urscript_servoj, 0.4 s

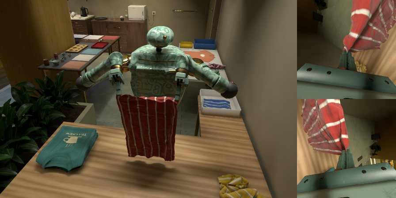R joints 75 42 -39 136 105 -127 21, 445 -154 1280, 72 26 -64, 66 -1 75, 3. L joints 86 38 -53 134 112 -141 39, 445 146 1279, 74 -9 -67, -67 0 -74, 2. Torso joints 415. Base. Camera 1330 155 1801, -85 -15 -51, -17 99 0
servoj([1.3031, 0.7317, -0.6822, 2.3762, 1.8302, -2.2209, 0.3681]) # right
rq_move(249) # right
servoj([1.5059, 0.6703, -0.9207, 2.3463, 1.9579, -2.4541, 0.6830]) # left
rq_move(250) # left
set_torso([0.415])
set_base([0.000, 0.000, 0.0000])

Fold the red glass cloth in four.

servoj([1.2461, 0.6157, -0.6225, 2.1608, 1.6958, -2.1811, 0.1329]) # right
rq_move(243) # right
servoj([1.3427, 0.5885, -0.7494, 2.1562, 1.7696, -2.4040, 0.3716]) # left
rq_move(255) # left
set_base([0.000, 0.000, 0.0001])
